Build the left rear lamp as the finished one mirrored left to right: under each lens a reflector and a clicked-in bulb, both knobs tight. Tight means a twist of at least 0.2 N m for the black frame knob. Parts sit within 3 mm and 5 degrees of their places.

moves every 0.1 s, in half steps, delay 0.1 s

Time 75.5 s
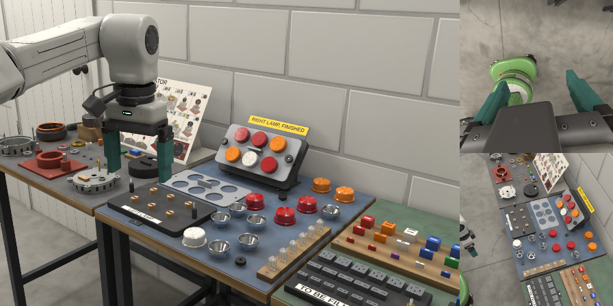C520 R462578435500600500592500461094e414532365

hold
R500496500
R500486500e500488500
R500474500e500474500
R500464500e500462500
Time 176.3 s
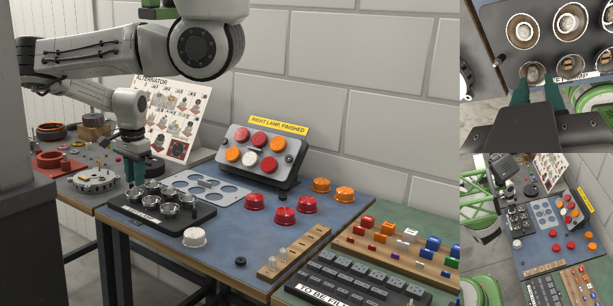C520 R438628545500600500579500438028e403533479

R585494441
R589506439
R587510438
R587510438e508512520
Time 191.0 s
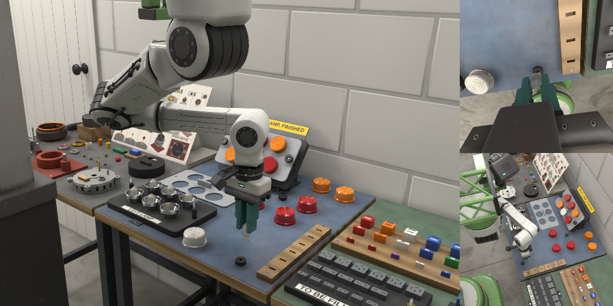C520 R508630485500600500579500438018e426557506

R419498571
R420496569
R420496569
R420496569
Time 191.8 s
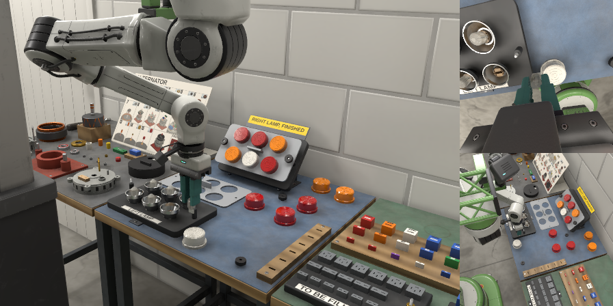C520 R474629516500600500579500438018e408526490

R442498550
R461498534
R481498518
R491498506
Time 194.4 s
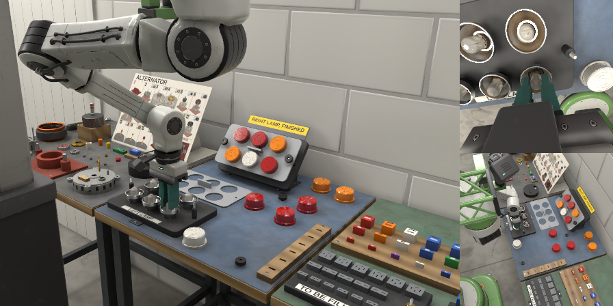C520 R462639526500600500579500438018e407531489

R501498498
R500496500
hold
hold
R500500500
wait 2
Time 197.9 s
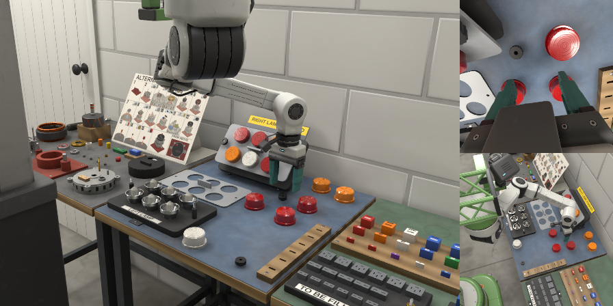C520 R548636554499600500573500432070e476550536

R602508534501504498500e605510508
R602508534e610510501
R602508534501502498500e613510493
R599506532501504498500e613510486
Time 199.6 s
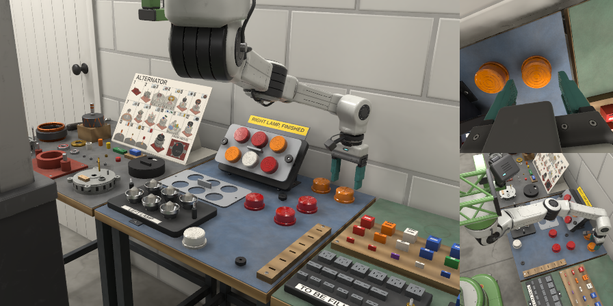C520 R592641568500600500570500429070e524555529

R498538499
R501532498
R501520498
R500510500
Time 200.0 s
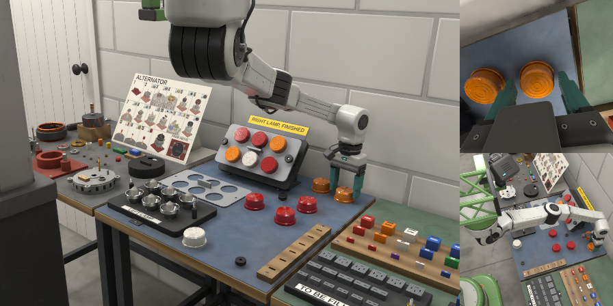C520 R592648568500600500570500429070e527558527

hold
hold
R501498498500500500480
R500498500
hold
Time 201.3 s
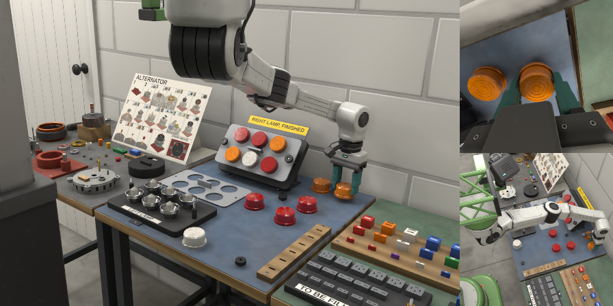C520 R591641568500600500570500429054e522555530

R448416492
R421436486
R401464482
R392486478e380488514
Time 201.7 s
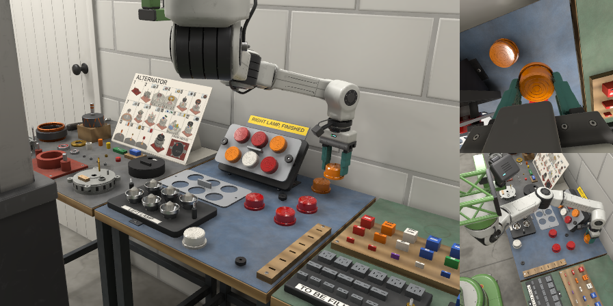C520 R576627565500600501570500429054e501546538

R387498478e380492504
R386502479e385494496
R386504479e390496489
R388504481e394496482
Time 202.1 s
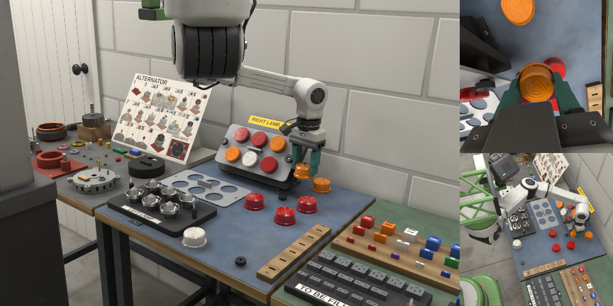C520 R552627561500600500570500429054e476545538

R387502482e394494475
R387502485e397490470
R388504488
R389502491
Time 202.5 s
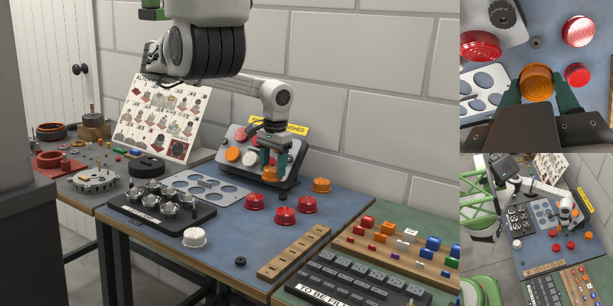C520 R528627558500600500570500429054e454543531

R387502492
R387502497e415486451
R388502502e421482449
R389502505e427486447
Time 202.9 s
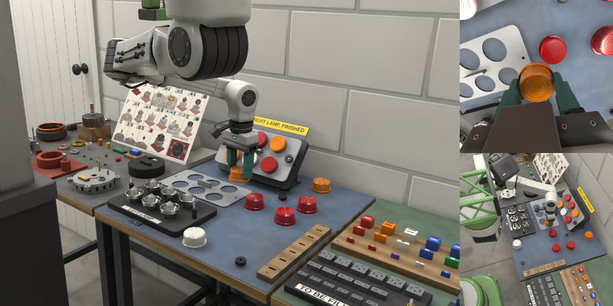C520 R504628557500600500570500429054e435541521

R387502507e434492444
R388502509e440486446
R390502510
R390502510
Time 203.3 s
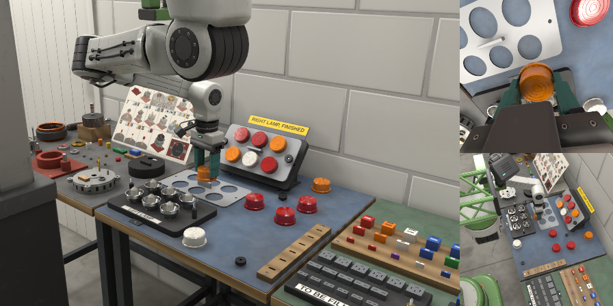C520 R480629559500600500570500429054e422538509

R388502509
R390502510
R394502511e470492458
R405502509e476490464
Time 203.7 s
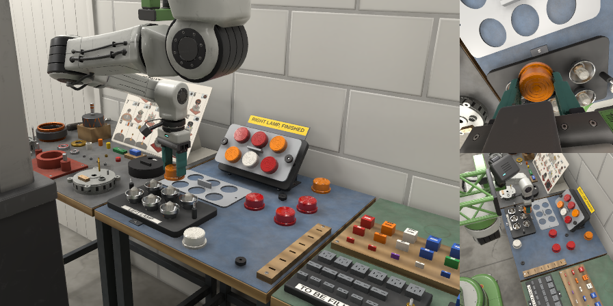C520 R456629561500600500570500429054e414538498

R429500506
R456500504
R479500503
hold
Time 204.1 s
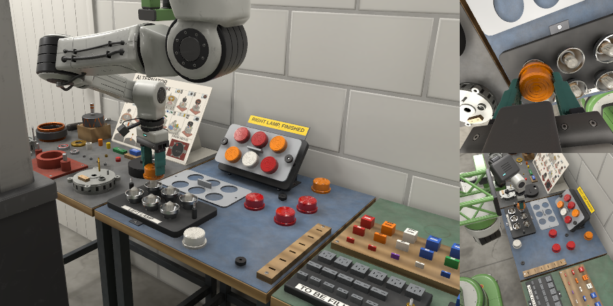C520 R445629562500600500570500428054e411537495

hold
hold
R502510501
R502520501
R500530500
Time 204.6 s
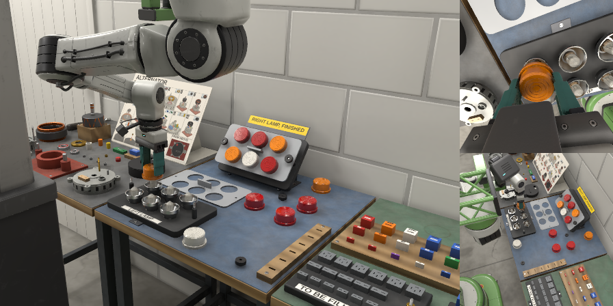C520 R445631563500600500570500429054e412539495

R500534500
R501528498
R501520498
hold
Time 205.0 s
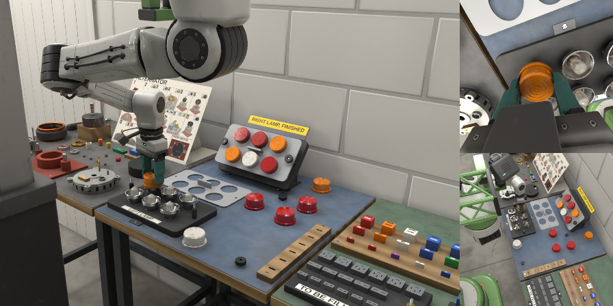C520 R445637562500600500570500429054e413543495

hold
hold
R500500500500500500510
R500500500500500500509
hold
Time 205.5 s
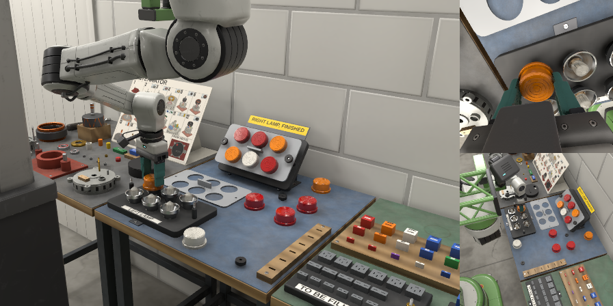C520 R445638562500600500570500429054e413543495

hold
hold
hold
R500490500
R500476500
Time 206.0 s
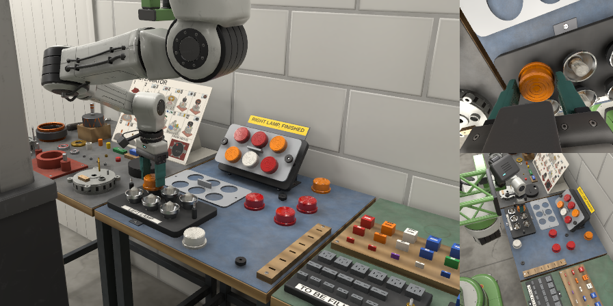C520 R445638562500600500570500429063e413543495

R513456499e494472501
R531440497e496460507
R559450494500500500508e503466517
R586480490e516488530
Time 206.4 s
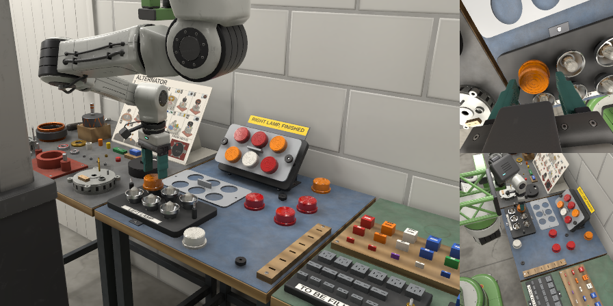C520 R450628562500600500570501429063e412536497

R603506487e528508541
R607518487e535516545
R607520487e542518549
R607522487e546522550
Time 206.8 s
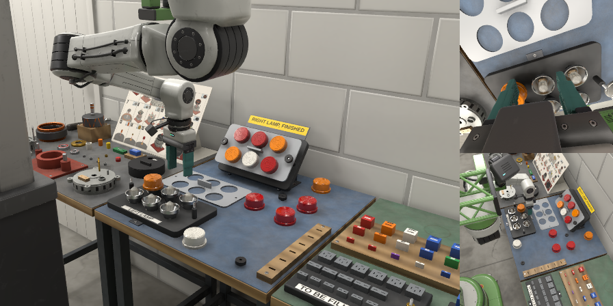C520 R472629560500600500570500429071e420539506

R607520487e550522550
R607520487e557522552
R607520487
R606520489
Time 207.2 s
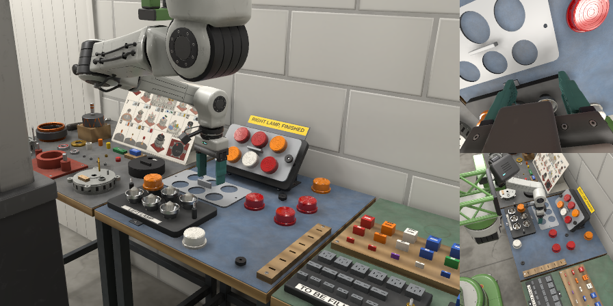C520 R495634557499600500570500429071e432544517

R602518488
R594518488
R579516490e558516532
R555510493
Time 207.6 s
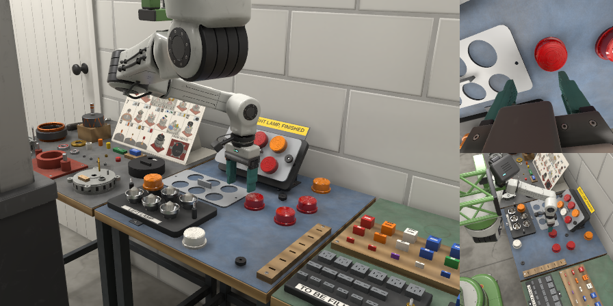C520 R516638554499600500570500429071e446549526

R528504497
R511500498
hold
hold
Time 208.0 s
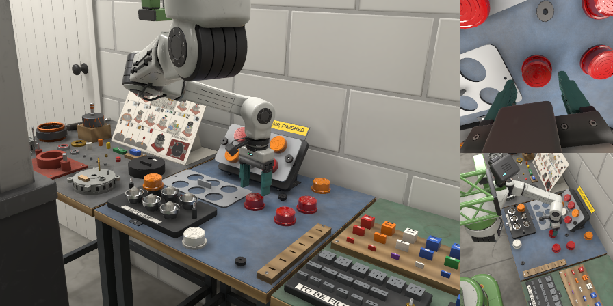C520 R521639553500600500570500429071e449550527

hold
R499510502
R500522500
R500532500
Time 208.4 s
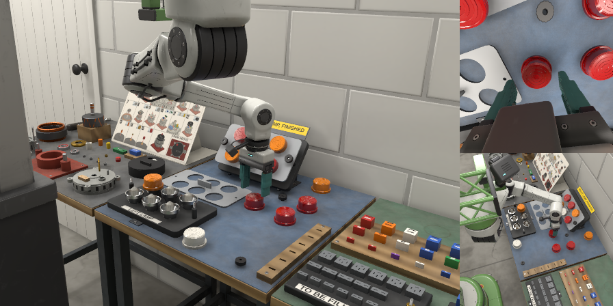C520 R521641554500600500570500429071e450551527

R500538500
R498532499
R498520499
R500510500
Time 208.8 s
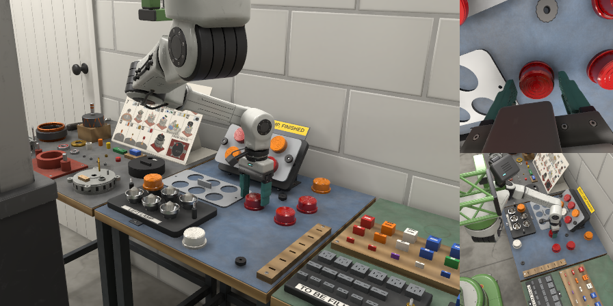C520 R521648554500600500570500429071e451555526

hold
hold
R500498500500500500479
hold
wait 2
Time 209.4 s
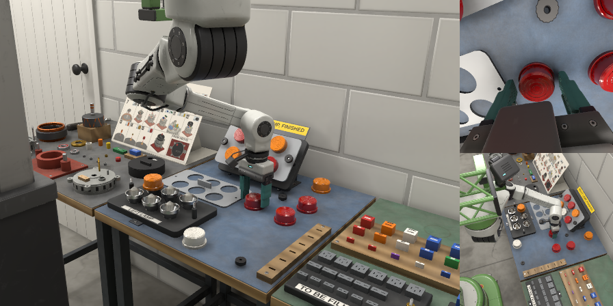C520 R521648554500600500570500429070e451556526

hold
hold
R498496499
R498482499
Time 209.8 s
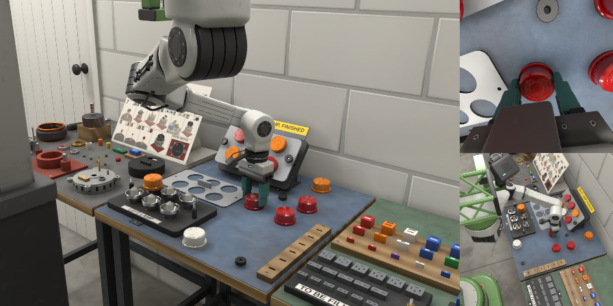C520 R521648554500600500570500429054e451556526

R498464499500502500495
R493436500500508500500e479454506
R478414500500518500500e469440503
R451416498500524500500e446438488
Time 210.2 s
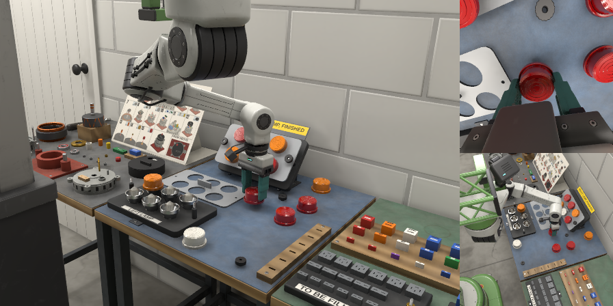C520 R520638554500600500567500426054e447547527

R421438496500528500500e429448469
R402466495498530499500e422460455
R392490496498530499500e425470447
R390502496500530500500e429482441
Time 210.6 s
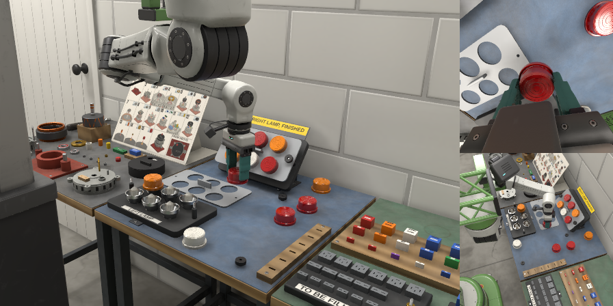C520 R503627553500600500550500413054e431538518

R388506495499530502500e435484440
R390506496499528502500e442486440
R390506496500528500500e446486437
R395506495500528500500e454484443
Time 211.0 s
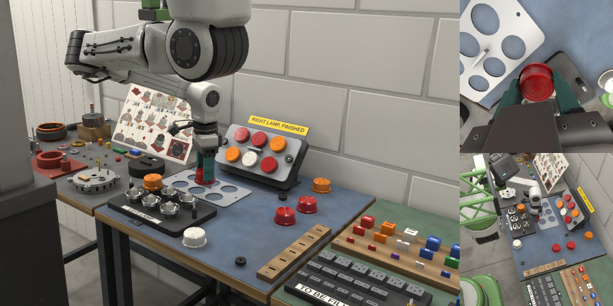C520 R479628552500600500530500405054e418535505

R407506496502526501500
R432502498502520501500
R455500499500512500500
R478500500
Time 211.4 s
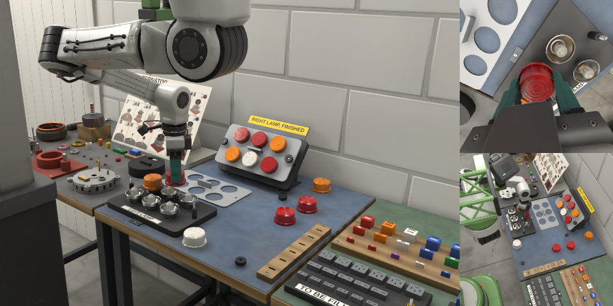C520 R461629551500600500513500401054e412533496

hold
hold
hold
hold
R503510499
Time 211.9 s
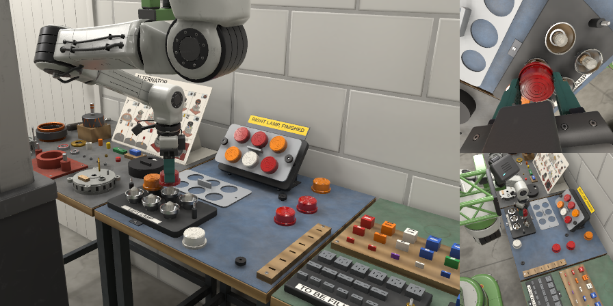C520 R459629552500600500512500401054e411533496

R503522499
R500530500
R500534500
R500530500
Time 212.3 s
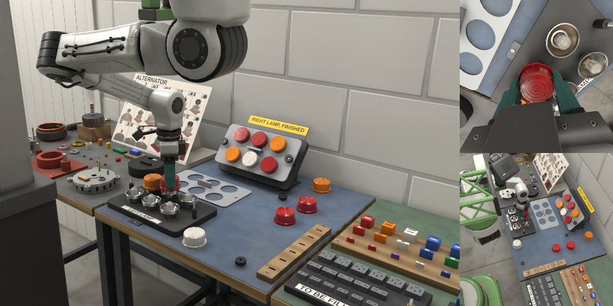C520 R460635551500600500513500401054e412537496

R500520500
hold
hold
R500500500
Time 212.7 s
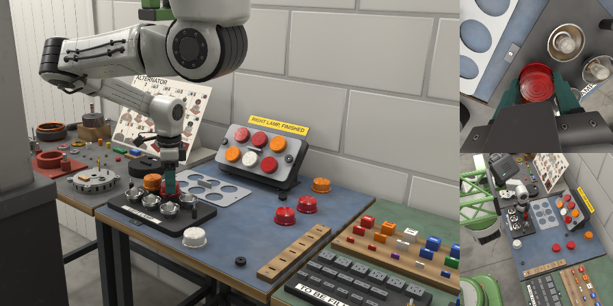C520 R460638552500600500512500401054e413539496

hold
R500500500500502500510
R500500500500502500509
hold
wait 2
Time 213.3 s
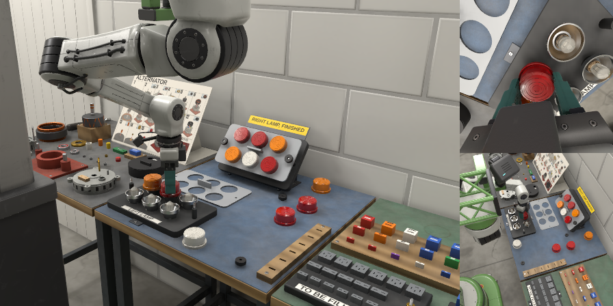C520 R460638552500600500512500401058e413539496

hold
R501496498
R501482498
R506466499e496472502
